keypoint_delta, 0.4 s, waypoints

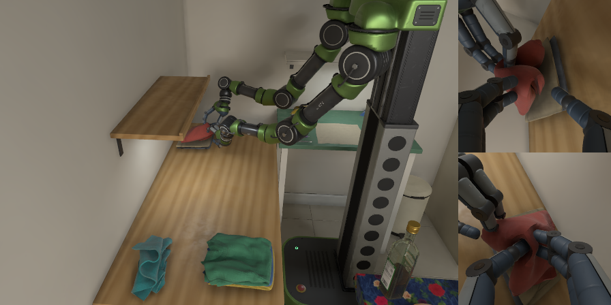R -128 772 1616, -71 61 -36, -70 -55 45, 2, tips 0 -13 144, 12 6 146, -12 6 146. L -93 810 1550, -50 32 80, 34 93 -16, 44, tips 0 31 146, 12 -30 147, -12 -30 146. Base. Camera 891, 0 51 86, 100 1 0

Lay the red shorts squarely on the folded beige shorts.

R500500500497497502503502498t500522489i500482490m500483491 L492501512502505499499497501t500500500i500500500m500500500 B500500500
